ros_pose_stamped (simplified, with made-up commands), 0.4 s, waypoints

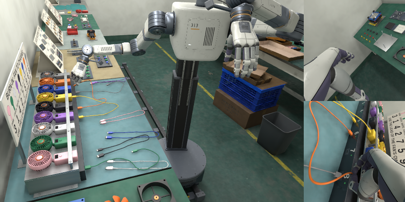R -3 -707 77, 2 -43 -90, 100 5 0, 0, tips 16 37 107, 20 49 108, 7 45 64, -10 43 56, -22 41 51. L 607 -15 498, 0 0 -100, -100 0 0, 96, tips 15 12 123, 21 -106 124, 4 -106 125, -13 -107 122, -28 -104 102. Base. Camera 1285 -321 791, -84 6 -54, 4 100 5
right_pose: {position: {x: -0.0034, y: -0.7067, z: 0.0768}, orientation: {x: 0.674, y: 0.705, z: -0.153, w: 0.159}}
right_gripper: {position: 0.0000}
right_thumb: {thumb_x: 0.0164, thumb_y: 0.0371, thumb_z: 0.1069}
right_index: {index_x: 0.0197, index_y: 0.0492, index_z: 0.1075}
right_middle: {middle_x: 0.0067, middle_y: 0.0447, middle_z: 0.0636}
right_ring: {ring_x: -0.0101, ring_y: 0.0430, ring_z: 0.0563}
right_little: {little_x: -0.0217, little_y: 0.0414, little_z: 0.0511}
left_pose: {position: {x: 0.6067, y: -0.0151, z: 0.4978}, orientation: {x: 0.707, y: -0.707, z: 0.000, w: 0.000}}
left_gripper: {position: 0.0960}
left_thumb: {thumb_x: 0.0151, thumb_y: 0.0120, thumb_z: 0.1231}
left_index: {index_x: 0.0211, index_y: -0.1057, index_z: 0.1242}
left_middle: {middle_x: 0.0040, middle_y: -0.1062, middle_z: 0.1253}
left_ring: {ring_x: -0.0125, ring_y: -0.1069, ring_z: 0.1216}
left_little: {little_x: -0.0281, little_y: -0.1044, little_z: 0.1022}
base: {forward: 0.0000, left: 0.0000, turn_left: 0.000}

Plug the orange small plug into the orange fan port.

right_pose: {position: {x: -0.0036, y: -0.7072, z: 0.0569}, orientation: {x: 0.674, y: 0.706, z: -0.153, w: 0.158}}
right_thumb: {thumb_x: 0.0176, thumb_y: 0.0433, thumb_z: 0.1038}
right_index: {index_x: 0.0205, index_y: 0.0445, index_z: 0.1043}
right_middle: {middle_x: 0.0066, middle_y: 0.0447, middle_z: 0.0632}
right_ring: {ring_x: -0.0106, ring_y: 0.0427, ring_z: 0.0567}
right_little: {little_x: -0.0220, little_y: 0.0414, little_z: 0.0509}
left_pose: {position: {x: 0.6069, y: -0.0155, z: 0.4974}, orientation: {x: 0.707, y: -0.707, z: 0.000, w: 0.000}}
